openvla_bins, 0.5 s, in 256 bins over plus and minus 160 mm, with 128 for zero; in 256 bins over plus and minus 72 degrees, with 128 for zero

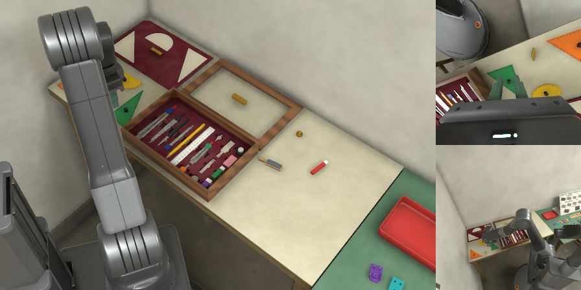R -301 -128 1457, -1 62 78, -54 -66 52, 24. Base. Camera 1148, 0 -61 -79

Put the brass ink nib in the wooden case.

75 119 162 129 134 133 55 128 128 128
